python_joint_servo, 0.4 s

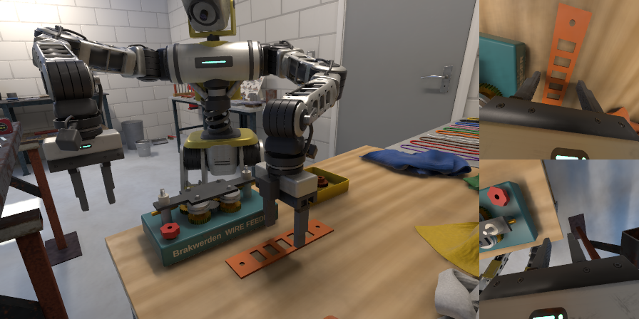R joints 100 30 -115 68 -74 76 4, 557 -210 111, 0 0 -100, 51 -86 0, 33. L joints 77 15 -85 50 79 -83 -24, 578 128 37, 0 0 -100, 86 51 0, 70. Torso joints 394. Base. Camera 1008 39 327, -95 3 -32, 5 100 -5
right.servo_j([1.747, 0.515, -2.001, 1.188, -1.293, 1.318, 0.074])
right.gripper.move(0.033)
left.servo_j([1.344, 0.259, -1.485, 0.881, 1.387, -1.456, -0.417])
left.gripper.move(0.070)
torso.move(0.394)
base.move(0.000, 0.000, 0.000)

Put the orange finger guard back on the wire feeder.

right.servo_j([1.748, 0.514, -2.001, 1.188, -1.294, 1.319, 0.075])
left.servo_j([1.329, 0.256, -1.487, 0.875, 1.377, -1.439, -0.417])
